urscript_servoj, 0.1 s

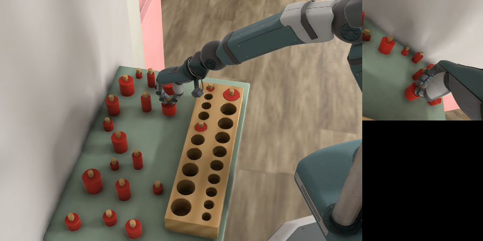R joints -50 22 107 9 0, 426 464 65, 5 6 -100, 64 77 8, 5, tips 16 37 124, 24 56 125, 6 58 125. Torso joints 438. Base. Camera -516 673 1062, 64 -17 -75, -27 -96 -2
servoj([-0.8769, 0.3916, 1.8697, 0.1571, -0.0013])
rq_move(242)
set_thumb([0.016, 0.037, 0.124])
set_index([0.024, 0.056, 0.125])
set_middle([0.006, 0.058, 0.125])
set_torso([0.438])
set_base([0.000, 0.000, 0.0000])

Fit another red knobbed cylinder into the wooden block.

servoj([-0.8799, 0.3022, 1.8980, 0.2190, 0.0009])
rq_move(255)
set_thumb([0.016, 0.049, 0.120])
set_index([0.022, 0.050, 0.123])
set_middle([0.006, 0.054, 0.123])
